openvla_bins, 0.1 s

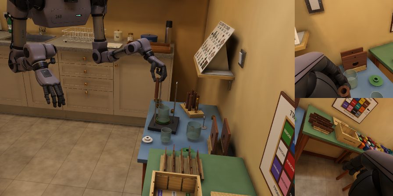R -412 7 1107, -6 93 35, 77 27 -57, 96, tips 15 -12 123, 26 105 124, 5 106 125, -16 106 122, -40 102 103. L 58 -102 1409, -7 100 -4, -99 -7 8, 13, tips 15 -32 124, 21 -59 126, 5 -61 125, -12 -42 56, -28 -39 51. Base. Camera 792, 5 -91 -40

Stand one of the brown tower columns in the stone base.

128 128 128 128 128 128 255 128 128 128 128 128 128 128 128 128 128 128 128 128 128 128 127 143 134 128 128 128 0 128 128 128 128 128 128 128 128 128 128 128 128 128 128 128 128 128 128
